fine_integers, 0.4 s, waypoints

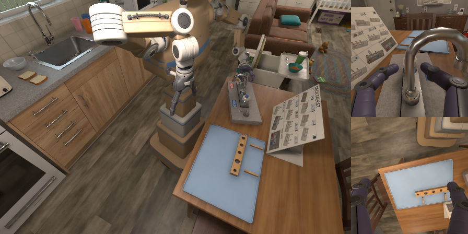R 296 -338 1163, 0 0 -100, 0 100 0, 126, tips 0 -74 146, 0 74 147. L 341 316 916, 54 -82 -20, -84 -55 -2, 36, tips 0 27 146, 0 -26 146. Base. Camera 609 -738 1663, -44 48 -76, 76 65 -2
29553,-33757,116321,6,-31395,37,12610,0,-7443,14610,0,7370,14671,34100,31631,91643,18029,-9933,14897,3619,0,2668,14598,0,-2611,14605,0,0,0

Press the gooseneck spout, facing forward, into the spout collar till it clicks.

29598,-33760,116288,6,-31408,28,12610,0,-7436,14613,0,7360,14675,30940,36828,96643,18079,-9910,14858,5450,0,3568,14598,0,-3511,14705,1,-2,-1
